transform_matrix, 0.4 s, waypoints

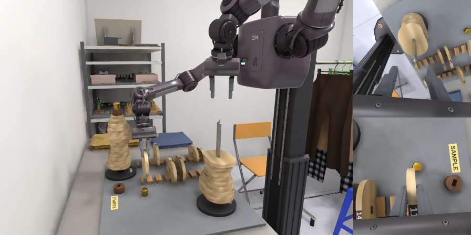R 576 -105 173, 2 43 -90, 100 -5 0, 15. L 349 162 468, -13 -20 -97, 84 -55 0, 49. Base. Camera 736 898 580, -28 -93 -23, -96 29 0
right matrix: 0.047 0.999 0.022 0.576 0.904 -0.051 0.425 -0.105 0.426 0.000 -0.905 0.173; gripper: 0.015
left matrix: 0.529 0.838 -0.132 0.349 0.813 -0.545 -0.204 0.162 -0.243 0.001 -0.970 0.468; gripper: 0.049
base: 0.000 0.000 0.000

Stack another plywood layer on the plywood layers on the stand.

right matrix: -0.038 0.989 0.143 0.558 0.873 -0.037 0.486 -0.072 0.486 0.144 -0.862 0.215; gripper: 0.000
left matrix: 0.529 0.838 -0.131 0.349 0.813 -0.545 -0.205 0.163 -0.243 0.002 -0.970 0.468
